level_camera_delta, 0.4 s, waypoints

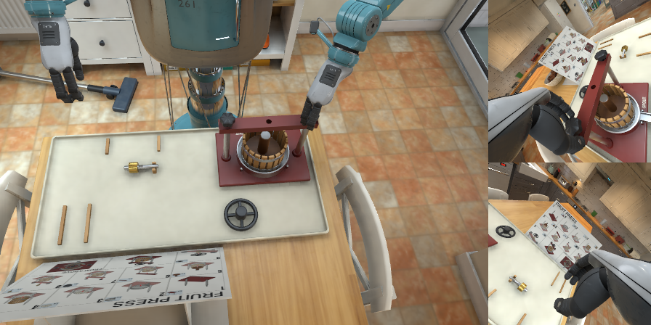R -306 571 482, 0 100 0, 9 0 -100, 39, tips 15 20 124, 22 74 126, 4 73 125. L 202 654 495, 2 100 -1, 45 0 89, 39, tips 15 -20 124, 21 -74 126, 4 -74 125. Base. Camera 860, 6 88 48, 100 -6 0

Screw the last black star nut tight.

R500500500500500500501t500499500i500500500m500500500 L500500497500413500501t500500500i500500500m500500500 B500500500
